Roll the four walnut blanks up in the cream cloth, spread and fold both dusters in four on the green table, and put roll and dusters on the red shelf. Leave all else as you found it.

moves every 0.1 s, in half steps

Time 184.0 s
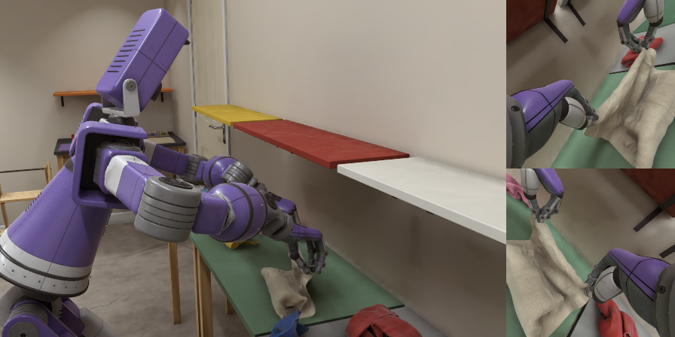C512 R528622524524597503578479558000t516541623i520555625m505555625r488551622e462560446 L520623578524597504407522530000t513457625i522451625m503449626r487453622e449589649

R467500494500494492500 L467500494503508494500
R467504494499492494500 L467504494503508494500
R465506493499494494500 L467508494503506494500
R465508493499494494500 L467508494503506493500
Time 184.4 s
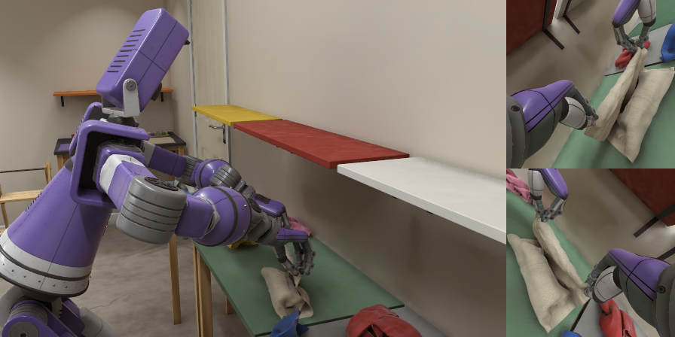C512 R521623522529596504574475562000t516541623i520555625m505554625r488551622e456559443 L513624576529596505410525535000t513456624i522451625m503449626r487453622e446591651

R465508493500494492500 L467508492503508493500
R467508494499494494500 L467508494503508494500
R471508494501494494500 L472506495501506494500
R478506496501496496500 L480504496501504496500
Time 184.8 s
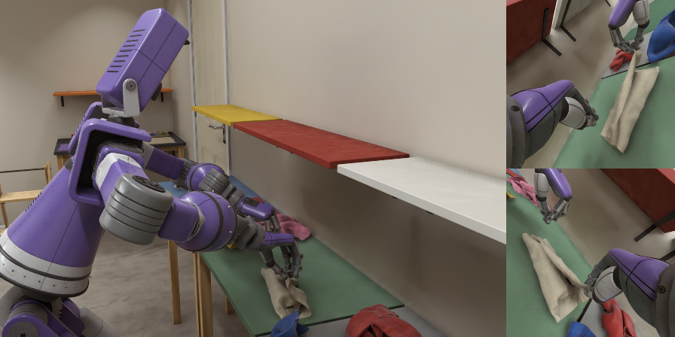C512 R515624521533594506570471565000t516541623i520555625m505554625r488551622e450558440 L507625575534594505413529540000t513456624i522451625m504450626r487453622e442594653

L490502498
Lt502501500i499499500m501500500r500496500
hold
L500500500t502498499i499501499m500501499
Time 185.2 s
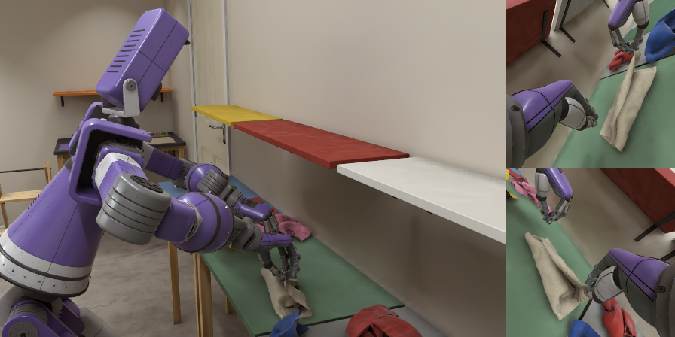C512 R514625521533594506570471565000t516541623i520555625m505554625r488551622e449558440 L506625575534594505413529540000t514457624i521449626m504449626r487450622e442594653

Li499502499m500501499
Lt502496499
Lt502496499i499503499
hold
Li500503499
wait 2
Lt501497498i500502499
hold
Lm500502499
hold
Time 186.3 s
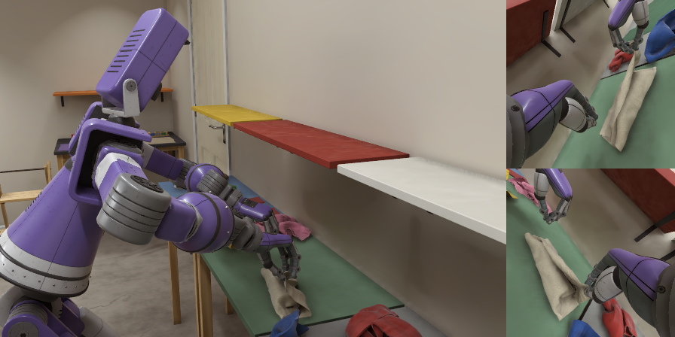C512 R514625521533594506570471565000t516541623i520555625m505554625r488551622e449558440 L506625575534594505413529540000t514457623i522449625m504449625r487449622e442594653

R506500499 L504502501500498502500t501502500i500497500m500497500r500495500
R514502501500502500500 L510504500499494504500t501515501i501485502m500489501r499483501e509494494
R526504501500504502500 L516506499499490508500t501522501i501478502m500479501r500479501
R536504501502504502500 L522508500496488511500t500524500i499481500m500477500r500479500
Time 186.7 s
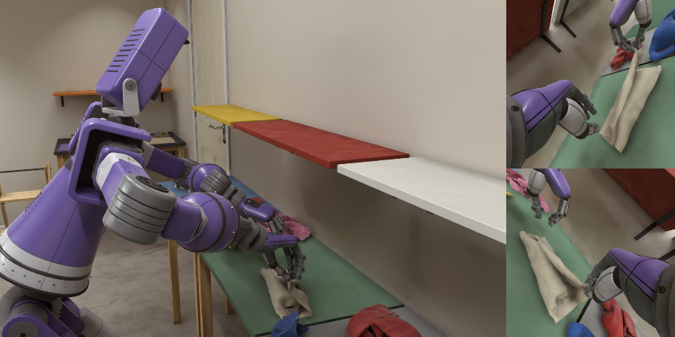C512 R517625521533594505571472564000t516541623i520555625m505554625r488551622e452558441 L508626575531595506411527537017t514469624i522436627m504439626r487435623e444593652

R543504500501504504500 L524508501495486513500i499486499r501488499
R540504502501506504500 L525508499495486513500t500508500
R540504502502506502500 L525508499495484513500r500498499
R541504500502506502500 L524508501496484511500t501500500i500500499
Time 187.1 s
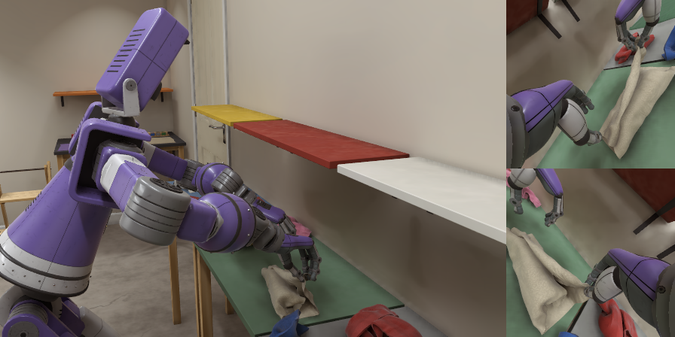C512 R527626521531595505575473561000t516541623i520555625m505554625r488551622e457560443 L513628575519598505405518525047t514485624i522422626m504423625r488423622e447594647

R541504500501504504500 L524508501496486511500t501499500
R543504500501504504500 L525508499495486513500
R542504502502506502500 L526508501495484513500
R540504502500506502500 L524508501496484511500
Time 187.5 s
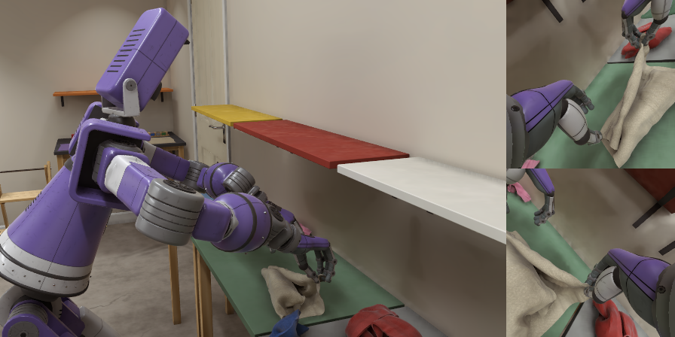C512 R536627521528596505578475558000t516541623i520555625m505554625r488551622e462561446 L518630575509600503401509514046t515484624i521423625m504423625r487422621e451593643

R541504500500506502500 L524508501496486511500
R541504500502504502500e527500517 L524508501496486511500
R535504500502504502500e524496515 L520508500496488509500
R527502499500504502500 L516506501497490507500
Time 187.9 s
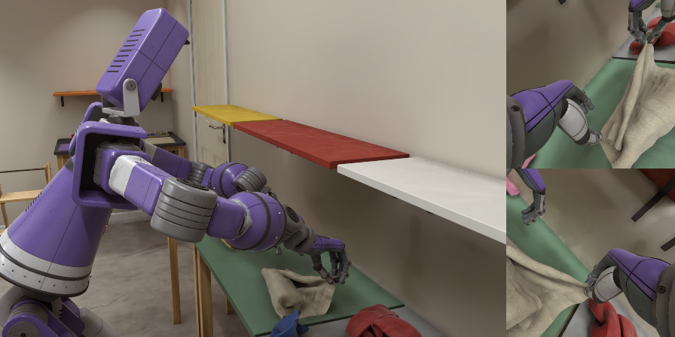C512 R543628521526596504580476555000t516541623i520555625m505554625r488551622e468561449 L522632575501600500400501504046t515484624i521423625m504423625r487422621e454593638

R514500501500502502500
L504500501
L500500500500500500500
hold
hold
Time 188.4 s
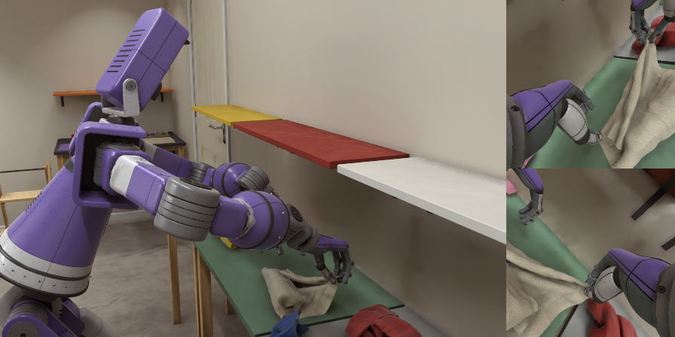C512 R544628521526597504580476555000t516541623i520555625m505554625r488551622e469561450 L523632575500600500400500502046t515484624i521423625m504423625r487422621e454593637

L496502497500496502500t500499500i500501500m500502500r500502500
L493504493501492506500t500495500i500504500m500505500r500505500e508496491
L488504488500486508500m500505500e512496482
L484504487500482510500t500496500i500504500m500505500r500505500
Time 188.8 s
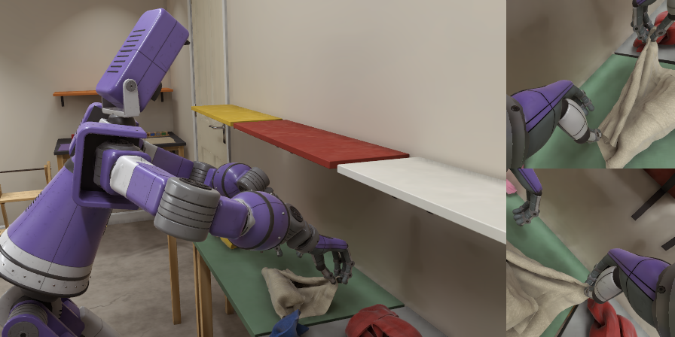C512 R544628521526597504580477555000t516541623i520555625m505554625r488551622e469562450 L522632574497600500400497497039t515480624i521426625m504427625r487426622e456593635

R500500500 L482504486500480512500t500496500i500504500m500504500r500504500
L483506484500480512500t500501500i500499500m500501500
L483506484502480513500t500496500i499502500m500501500
L482506486502480513500t500499500
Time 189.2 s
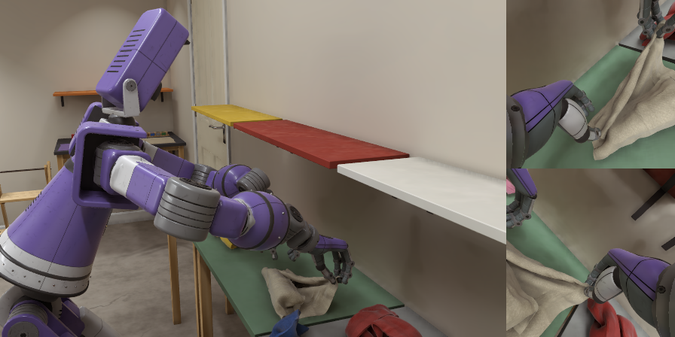C512 R544628521526597504580476555000t516541623i520555625m505554625r488551622e469562450 L517634570487599499403487481033t515477624i521429625m504430625r487430621e457594629

L486504489500484510500t500498500i500501500m500501500
L489504492499488506500t500494499i500503500m500503500
L497502495500494502500t500499500i501500500m500501500
Lt500495499i500503499m500501499
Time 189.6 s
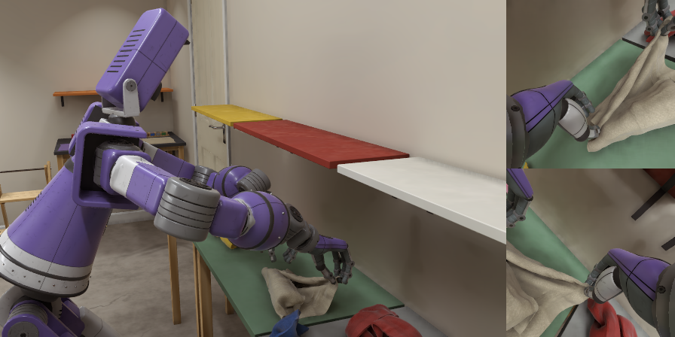C512 R544628521526597504580476555000t516541623i520555625m505554625r488551622e469562450 L515634569483599497405483473027t515473624i521431625m504432625r487430621e458595626

L500498500t500502500i500500501m500498500
hold
L500500500t500503501i500499501
L505504495500498500500
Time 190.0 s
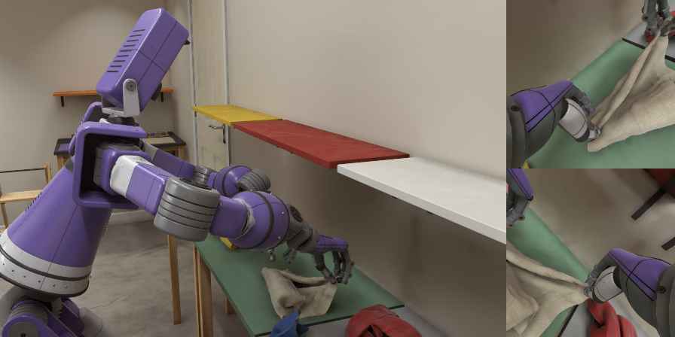C512 R544628521526597504580476555000t516541623i520555625m505554625r488551622e469562450 L515634569483599497405483473030t515475624i521431626m504430625r487430621e458595626

L508508489500494500500
L512514482498492500500
L512518478498490500500
L512520480498490500500
